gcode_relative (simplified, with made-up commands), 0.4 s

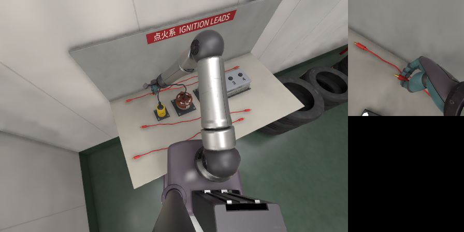R 563 280 61, -13 12 -98, 91 41 -7, 10, tips 15 34 125, 23 58 126, 7 59 125, -10 43 56, -22 42 51. Base. Camera 5 154 837, 43 -1 -90, -2 -100 0

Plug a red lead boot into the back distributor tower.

G91 G1 X-1.2 Y-1.7 Z14.9 A-5.5 B-2.4 C-2.6 S0.0
